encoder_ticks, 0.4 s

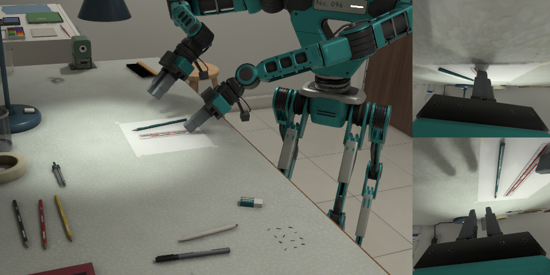R joints 44 76 -56 120 -149 76 -98, 474 -419 84, 59 -39 -71, 55 83 -1, 22. L joints 80 -22 -114 49 -115 25 -147, 512 -288 20, 43 -61 -66, 86 50 10, 0. Torso joints 101. Camera 1699 266 580, -84 -36 -41, -41 91 4
2547,2912,1408,3414,351,2916,936,22,2959,1795,749,2605,744,2330,370,0,101

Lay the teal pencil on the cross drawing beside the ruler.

2546,2930,1412,3423,363,2911,935,22,2957,1793,748,2600,746,2330,367,0,101
